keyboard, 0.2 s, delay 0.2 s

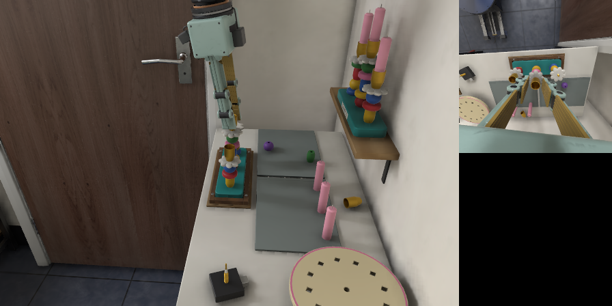R 0 410 807, 15 99 -5, 27 1 96, 38. Base. Camera 599, 0 54 84, 100 1 0

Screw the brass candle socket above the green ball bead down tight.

> q14 j2
